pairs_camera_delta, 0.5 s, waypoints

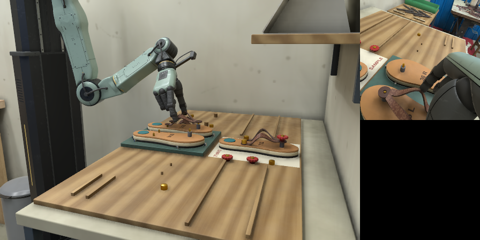R -2 -22 1091, 33 93 13, -35 26 -90, 46, tips 20 13 149, 20 102 150, 8 54 76, -13 51 67. Base. Camera 343, 0 -97 -25

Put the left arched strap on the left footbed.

position x=+0 y=+8 z=+2 grip=-15 thumb thumb_x=+2 thumb_y=+12 thumb_z=-1 index index_x=+1 index_y=-12 index_z=-1 middle middle_x=+0 middle_y=-1 middle_z=+1 ring ring_x=+0 ring_y=+1 ring_z=+0 | base forward=+0 left=+0 turn_left=+0.0
